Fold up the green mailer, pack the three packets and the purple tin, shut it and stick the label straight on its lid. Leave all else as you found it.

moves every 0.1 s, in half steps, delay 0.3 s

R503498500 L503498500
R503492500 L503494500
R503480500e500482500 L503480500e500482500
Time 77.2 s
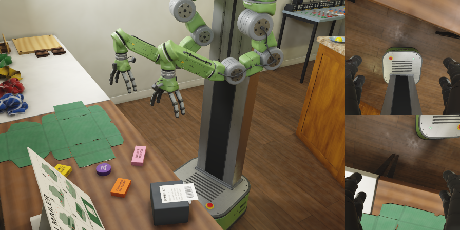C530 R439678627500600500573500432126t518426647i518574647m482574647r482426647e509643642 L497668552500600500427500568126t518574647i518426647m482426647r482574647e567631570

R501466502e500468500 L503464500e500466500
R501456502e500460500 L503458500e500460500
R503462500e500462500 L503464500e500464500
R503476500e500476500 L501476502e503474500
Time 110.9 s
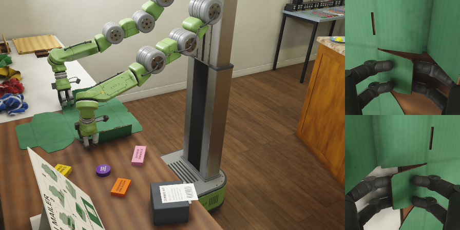C530 R371700604520592465545460420026t518479630i518521631m482521631r482479631e425616656 L411700533481592535545540420026t518521631i518479631m482479630r482521631e480615555

R508472494489500495500 L501474512
L505486506504500502500t499500500
hold
Rt500503499i500497500m500497500r500503499 Lt500497500i500503500m500503500r500497500
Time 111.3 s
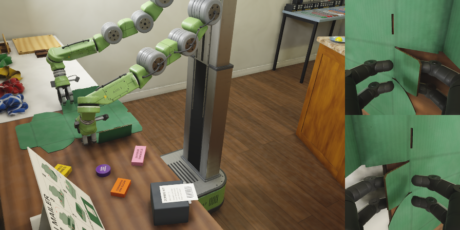C530 R372695602526585454541447426026t518479631i518521631m482521631r482479631e424617658 L409695535474585546541553426026t519521631i518479631m482479630r482521631e482615553

Rt500506500i500495500m500495500r500506500 Lt500495500i500505500m500505500r500495500
Rt500505500i500495500m500495500 L502498503i500505500r500495500
Rt500504500i500495500m500495500r500505500 Lt500497500i500505500m500505500r500495500
Rt500503500i500495500m500495500r500506500 Lt500497500i500505500m500505500r500495500
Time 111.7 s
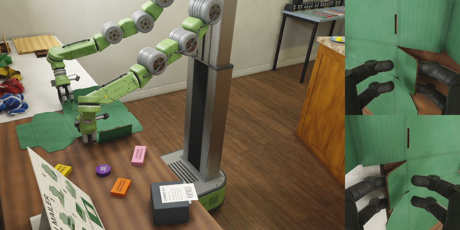C530 R372694601526584453541446426021t518481631i518519631m482519631r482481631e425617658 L409695536474584547541554426021t518518631i518481631m482482630r482519631e482615552

Ri500495500m500495500 Lt500497500i500505500m500505500r500495500
Rt500503500i500495500m500495500r500500499 Lt500497500i500505500m500505500r500495500
Rt500504500i500495500m500495500 Lt500496500i500505500m500505500r500500499
Rt500504500i500495500m500495500 Lt500496500i500505500m500505500
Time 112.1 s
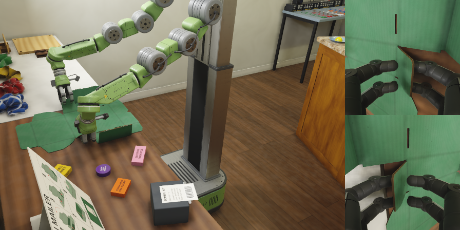C530 R372694601526584453541446426011t519486631i518513631m482513631r482487631e425617658 L409695536474584547541554426011t518514631i518487631m482488630r482513631e482615552

Rt500500499i500495500m500495500r500499500 Lt500496500i500505500m500505500r500502500
Rt500502498i500496498m500496498r500504499 Lt500498498i500504498m500503498r500495498
Rt500508494i500489492m500489492r500514493 Lt500493494i500511492m500511492r500486493
Rt500514491i500483486m500482486r500521487 Lt500487490i500518485m500518485r500479486
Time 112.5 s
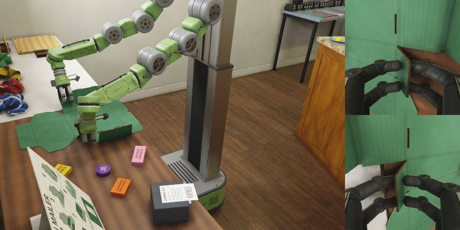C530 R372694601526584453541446426002t519489631i518507631m482507631r482486630e425617658 L409695536474584547541554426001t518510631i518493631m482493631r482513630e482615552

Rt500515490i500480484m500481484r500520486 Lt500486490i500521484m500521484r500479486
Rr500519487
R504494499508500504500t500513491m500480484 L504494505492500496500i500521484r500481487
R508490494516500508500 L500490510484500492500m500521484
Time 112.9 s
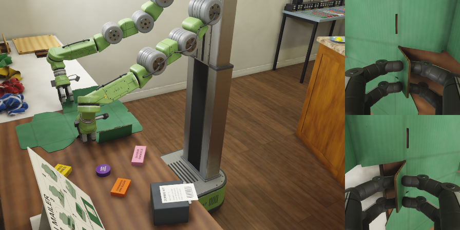C530 R372694601526584453541446427000t519491630i518506630m482506630r482491629e425617658 L409694536474584548541554427000t518509630i518493630m482493630r482509629e481615552

R512486489521500512500r500518488 L497486517479500488500t500488491
R514484485525500514500 L495486521475500486500e494512539
R515484479526500516500 L490486524472500485500e489510540
R515486477526500516500e521498465 L489486525473500487500e485502538
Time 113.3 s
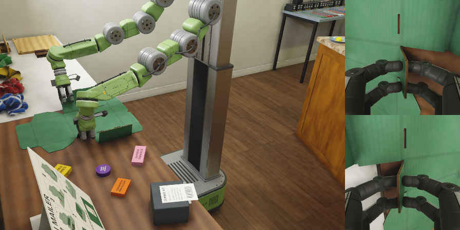C530 R373693599522589460543455422000t519492629i518506630m482506630r482491629e428618656 L408693538478589540543546422000t518508629i518494630m482493630r482508629e482617557

R517490473525500514500e519500464 L487488527475500486500e480496537
R519494472524500512500t500509494i500484488m500484488r500513491 L487492529478500486500t500492494i500516488m500516488r500486491
R516492474509500506500t500503499i500494497m500494497r500505498 L487492529t500497498i500506496m500506496r500494497
R515492477496500498500t500499500i500501500m500500501r500501500 L487492527502502503500t500499500i500499500m500500501r500499500
